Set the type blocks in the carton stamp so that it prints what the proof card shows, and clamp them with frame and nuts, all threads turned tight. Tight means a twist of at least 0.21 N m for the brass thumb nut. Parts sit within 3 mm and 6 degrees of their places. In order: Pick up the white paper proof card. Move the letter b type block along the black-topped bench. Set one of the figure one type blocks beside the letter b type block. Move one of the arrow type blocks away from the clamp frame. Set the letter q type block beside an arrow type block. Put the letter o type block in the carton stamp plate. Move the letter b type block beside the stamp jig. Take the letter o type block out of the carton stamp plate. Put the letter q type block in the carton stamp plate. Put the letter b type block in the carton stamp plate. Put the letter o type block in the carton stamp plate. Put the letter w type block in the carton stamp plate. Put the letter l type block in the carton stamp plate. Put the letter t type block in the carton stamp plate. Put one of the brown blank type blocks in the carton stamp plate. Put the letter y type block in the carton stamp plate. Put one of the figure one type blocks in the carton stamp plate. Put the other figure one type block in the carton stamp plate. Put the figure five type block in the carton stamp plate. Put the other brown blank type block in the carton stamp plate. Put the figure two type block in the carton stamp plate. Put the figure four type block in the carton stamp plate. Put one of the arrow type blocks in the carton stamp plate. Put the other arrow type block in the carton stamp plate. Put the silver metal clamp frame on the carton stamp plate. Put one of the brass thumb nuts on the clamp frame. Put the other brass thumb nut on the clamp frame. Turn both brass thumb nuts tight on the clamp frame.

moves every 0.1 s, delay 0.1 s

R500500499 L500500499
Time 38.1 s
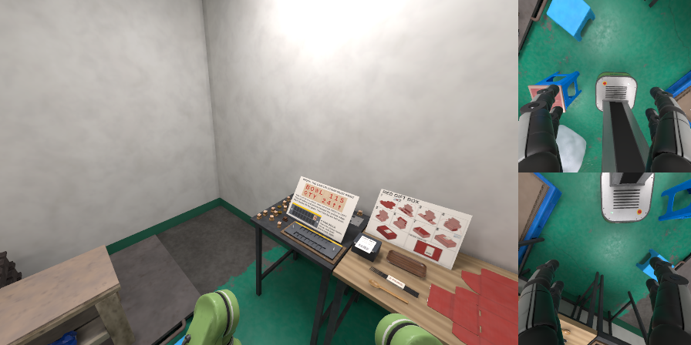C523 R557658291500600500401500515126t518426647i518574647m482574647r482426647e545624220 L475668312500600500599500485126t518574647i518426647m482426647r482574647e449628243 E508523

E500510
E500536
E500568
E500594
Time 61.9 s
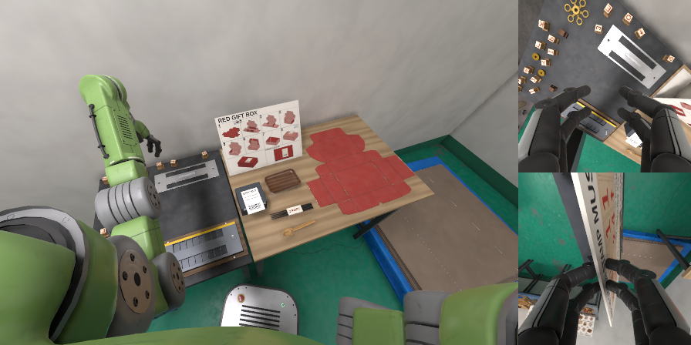C555 R660613202537593499464516592000t518493645i518507646m482507646r482494646e581604222 L395633360493600498557506582040t518528646i518472647m482472647r482528647e429594294 E508555

L472508487499488512500
L469507486499486514500
L465506483499485516500
L462505481500484519500
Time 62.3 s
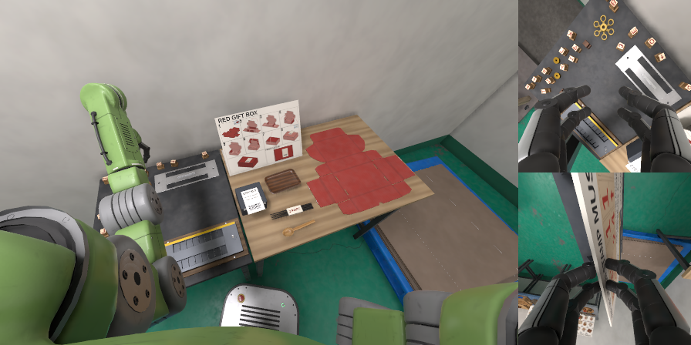C555 R660613202537593499464516592000t518493645i518507646m482507646r482494646e581604222 L384636356477597494541515590040t518528646i518472647m482472647r482528647e429598293 E508555

L459502479501483521500
L458499477501483523500
L457496476503483525500
L457492476505483528500
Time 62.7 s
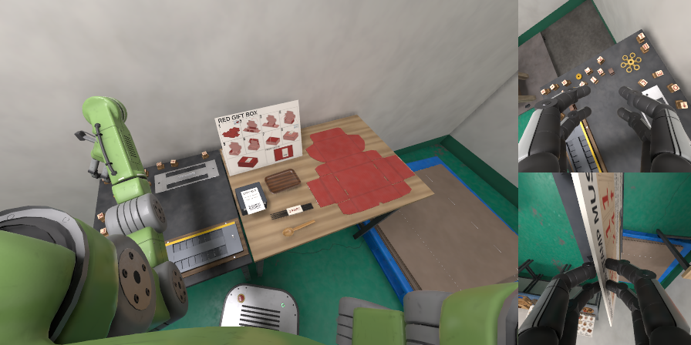C555 R660613202537593499464516592000t518493645i518507646m482507646r482494646e581604222 L364637346448584485507521597040t518528646i518472647m482472647r482528647e429607289 E508555

L458487475506484530500
Re496495502 L461483476508486531500
L464479478509489532500
L467475480511492533500
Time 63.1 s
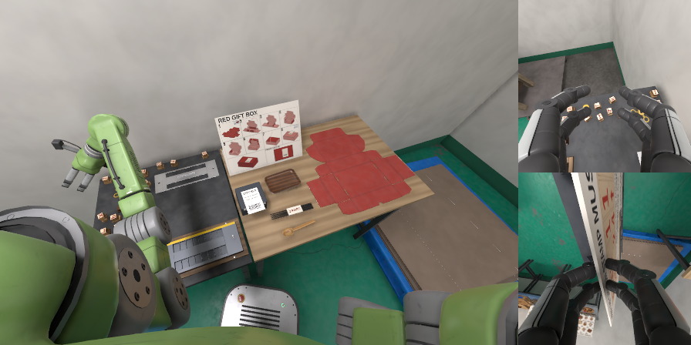C555 R660613202537593499464516592000t518493645i518507646m482507646r482494646e580603222 L347631337424561479480509598040t518528646i518472647m482472647r482528647e430614285 E508555

L472472483512495533500
L478470487513499533500
L484469492513504532500
L490470497513509531500
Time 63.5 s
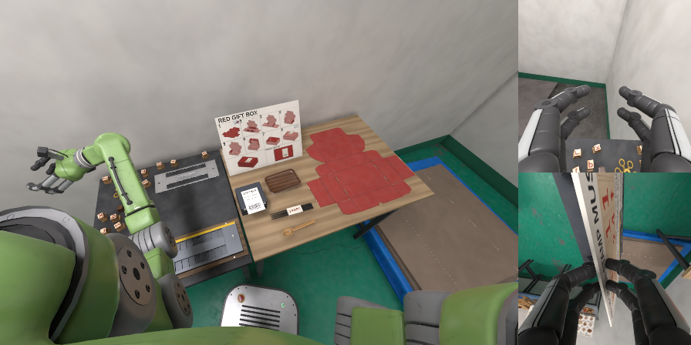C555 R660613202537593499464516592000t518493645i518507646m482507646r482494646e580602223 L334616330404519481477475594040t518528646i518472647m482472647r482528647e433624276 E508555

L497471504513513529500
L503474511512518525500
L508477519511523522500
L513481528508527518500
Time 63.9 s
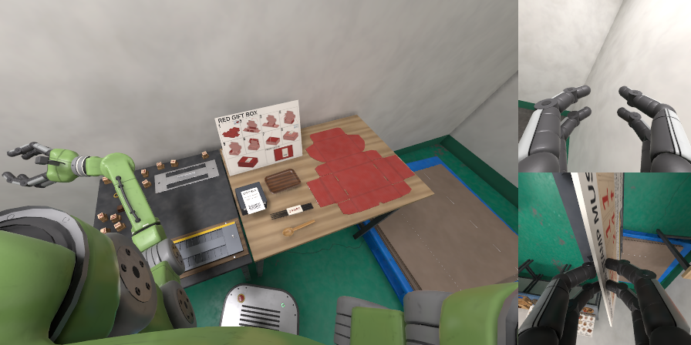C555 R660613202537593499464516592000t518493645i518507646m482507646r482494646e580602223 L333604332401485499505455589040t518528646i518472647m482472647r482528647e436630270 E508555

Ri500464475m500466479r500537471 L517486535504531514500
L520492540500532509500
L521497543496530505500
L519500542492528502500
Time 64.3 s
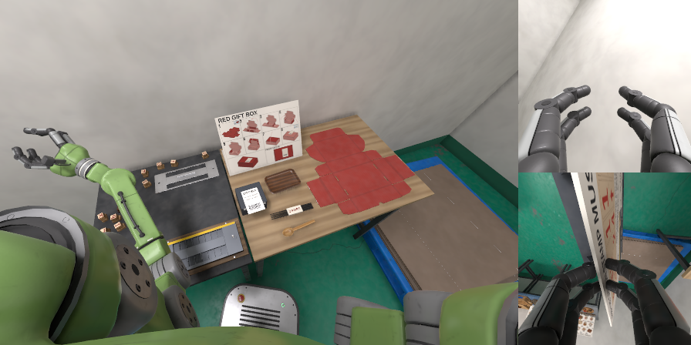C555 R660613202537593499464516592000t518493645i518507646m482507646r482494646e580602223 L343596351416465542555455571040t518528646i518472647m482472647r482528647e439634263 E508555

L518503540488526500500
L517506537486523500500
L516509531485521499500
L514513525483518497500
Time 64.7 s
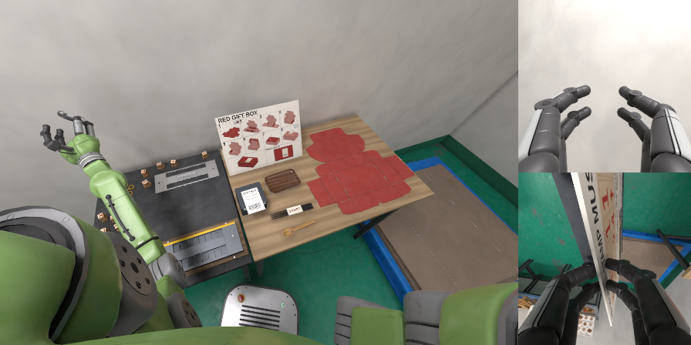C555 R660613202537593499464516592000t518493645i518507646m482507646r482494646e580602223 L351599368437475574577467554040t518528646i518472647m482472647r482528647e438622263 E508555

L512517519482515497500e496466501
L510520513481513496500
L505525508479511495500
L502525502480508494500
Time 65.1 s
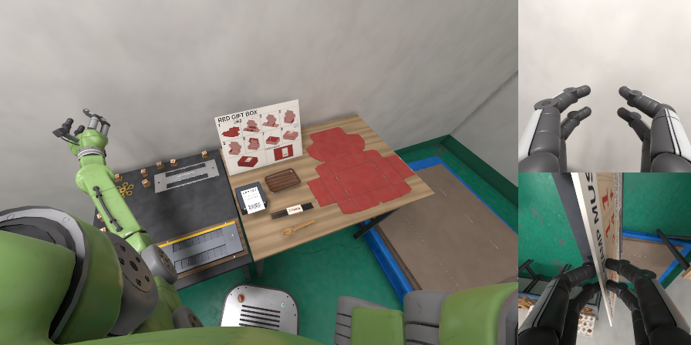C555 R660612202537593499464516592000t518493645i518507646m482507646r482494646e580602223 L357606376454499589586477544040t518528646i518472647m482472647r482528647e436608263 E508555

L500526496481505494500
L498524491481503495500
L496523487482502495500
L494521484483500495500
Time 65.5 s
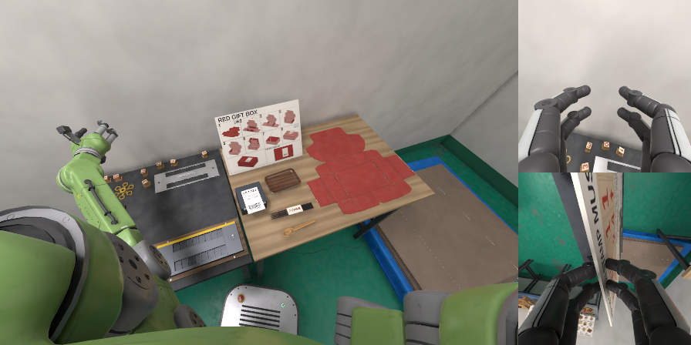C555 R660612202537593499464516592000t518493645i518507646m482507646r482494646e580602223 L358618374461528588588483544040t518528646i518472647m482472647r482528647e435607264 E508555

L493519482483499495500
L493517480484498496500
L492515480485497497500
L492514480486496497500
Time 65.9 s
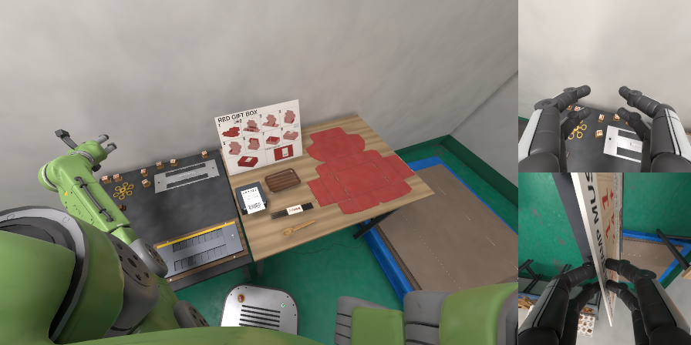C555 R660612202537593499464516592000t518493645i518507646m482507646r482494646e580602223 L355627366462550577586489550040t518528646i518472647m482472647r482528647e434606264 E508555

L492511480488496497500
L493509480490496498500
L493507482491496498500
L494506485492496498500
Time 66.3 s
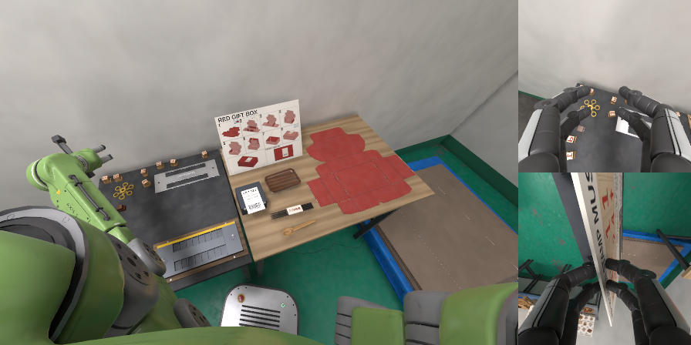C555 R660612202537593499464516592000t518493645i518507646m482507646r482494646e580602223 L352632357459564565583496556040t518528646i518472647m482472647r482528647e433606264 E508555

L495504488493497499500
L496503490495498499500
L497503493497498499500
L498502496498499500500
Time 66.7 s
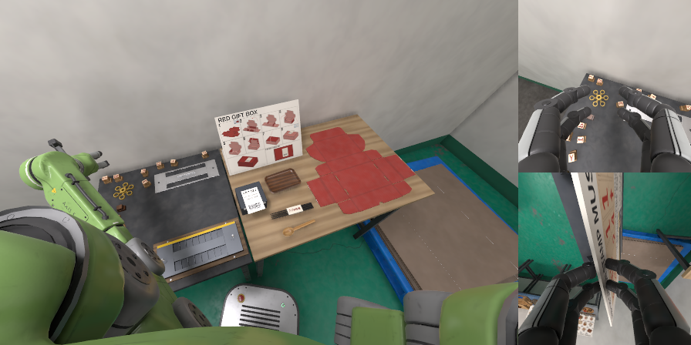C555 R660612202537593499464516592000t518493645i518507646m482507646r482494646e580602223 L351634351458570558580499560040t518528646i518472647m482472647r482528647e433605264 E508555

hold
Le492532507
Le492532507
Le492532507
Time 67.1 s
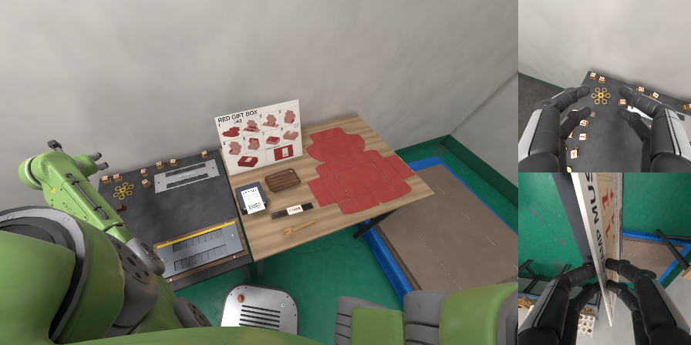C555 R660612202537593499464516592000t518493645i518507646m482507646r482494646e580602223 L351634351457571557580500560040t518528646i518472647m482472647r482528647e433605264 E508555

Le492532507
Le492532507
Le492532507
Le492532507
Le492532507
Le492532507
L499501501
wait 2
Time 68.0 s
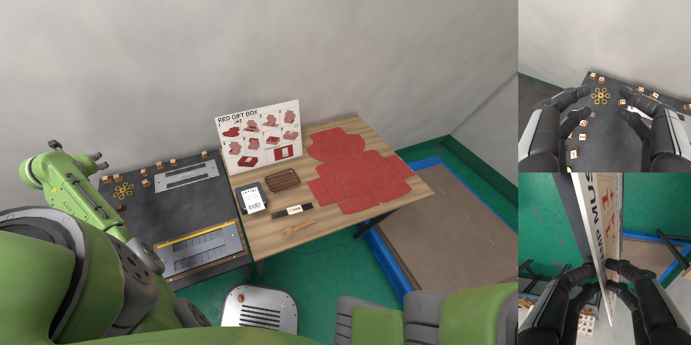C555 R660612202537593499464516592000t518493645i518507646m482507646r482494646e580602223 L351634351457571557580500560040t518528646i518472647m482472647r482528647e432605265 E508555

hold
R498499500 L499502499
R498503500e500504500 L499506499e499507501
R499509499e500510500 L498511500e499513501
R499514499e501515500 L498516500e499517501
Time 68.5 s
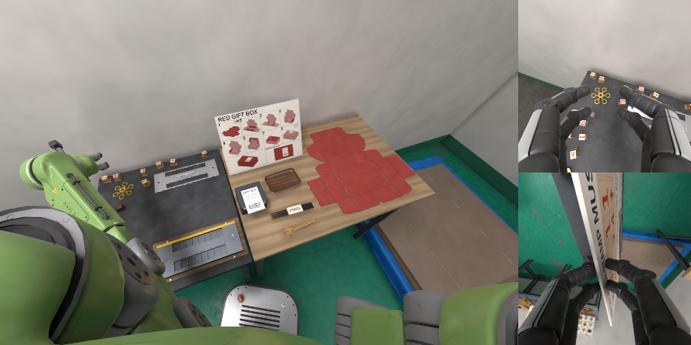C555 R660612202537593499463515592000t518493645i518507646m482507646r482494646e580601223 L351634351457571557580500560040t518528646i518472647m482472647r482528647e433605265 E508555

R499517500e500519500 L499520500e500520500
R498522500e500523501 L499524499e500523500
R498525500e499526501 L499528500e500525500
R499524499e500524500 L499527500e500524500
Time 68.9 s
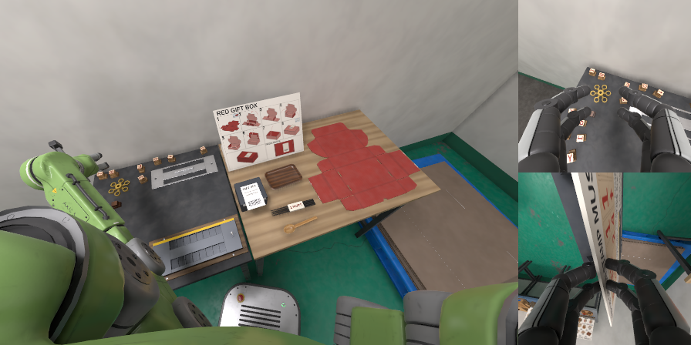C555 R660613202537593499464516592000t518493645i518507646m482507646r482494646e580603223 L350635351457571557580500560040t518528646i518472647m482472647r482528647e432606265 E508555

R499520500e500521500 L499522500e500522500
R499518500e500520500 L499520499e500521500
R498518500e500520500 L499521499e500521500
R498518499e500520500 L499522500e500521500
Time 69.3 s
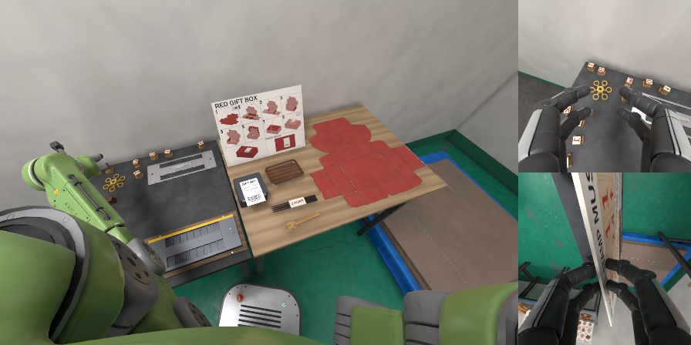C555 R660614202537593499464516592000t518493645i518507646m482507646r482494646e580603223 L350636351457571557580500560040t518528646i518472647m482472647r482528647e433607265 E508555

R499519499e500520500 L499522500e500521500
R499518500e501519500 L499520500e500520500
R499517500e501519500 L499520499e500520500
R499518500e500520500 L499521499e500520500
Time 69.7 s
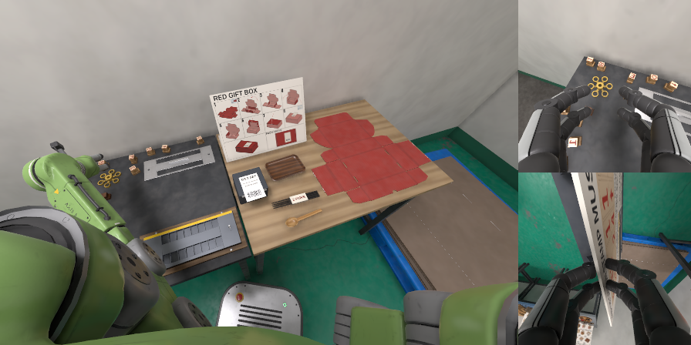C555 R660614202537593499464516592000t518493645i518507646m482507646r482494646e580602223 L350636351457570557580500560040t518528646i518472647m482472647r482528647e433605265 E508555

R498519500e500520500 L499521500e500520500
R498517500e500519500 L499520500e499520501
R499518499e500519500 L499520500e500520500
R499517499e501518500 L499519500e500519500
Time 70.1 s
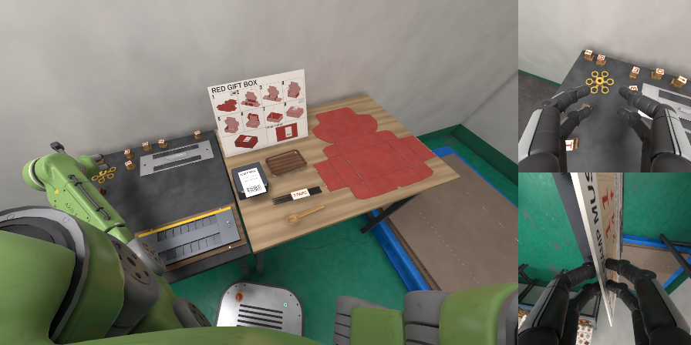C555 R660614203537593499464516592000t518493645i518507646m482507646r482494646e580602223 L350636351457571557580500560040t518528646i518472647m482472647r482528647e433605265 E508555

R498516500e501517500 L499518499e500519500
R499516500e500518500 L499519499e500519500
R499517500e500518500 L499520500e500519500
R499514499e501516500 L499517500e499518501
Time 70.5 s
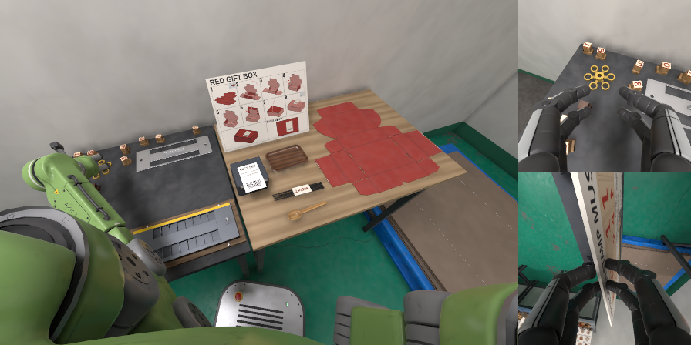C555 R660614202537593499464516592000t518493645i518507646m482507646r482494646e580603223 L350636351457571557580500560040t518528646i518472647m482472647r482528647e433607265 E508555

R498509499e501512500 L499512500e499516501
R498504500e501506500 L499507500e499510501
R499499500
hold
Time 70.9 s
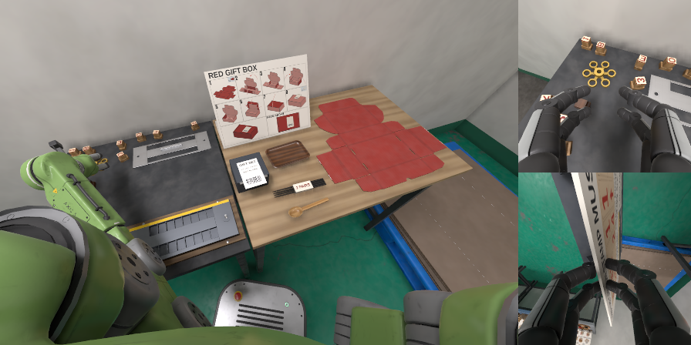C555 R660612202537593499464516592000t518493645i518507646m482507646r482494646e580602223 L350635351457570557580500560040t518528646i518472647m482472647r482528647e432607265 E508555

L499501499
hold
hold
L490501510i500501500m500501500r500499500e489503510
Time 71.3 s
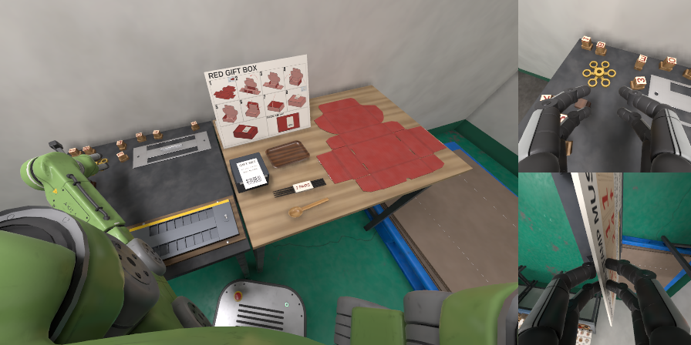C555 R660613202537593499464516592000t518493645i518507646m482507646r482494646e580602223 L350635351457570557580500560040t518528646i518472647m482472647r482528647e432607265 E508555

L479502522
L470503533
L463503541
L460503544
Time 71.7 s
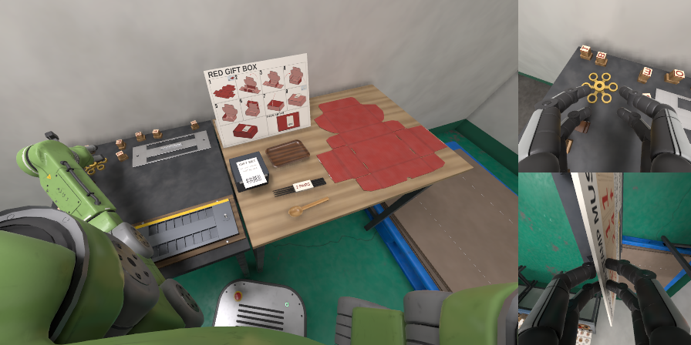C555 R660611202537593499463516592000t518493645i518507646m482507646r482494646e580601223 L339635365458571556580500560039t518528646i518472647m482472647r482527647e420604277 E508555

L459502544
L461504543
R499499499 L464505540
L473506530501500500500
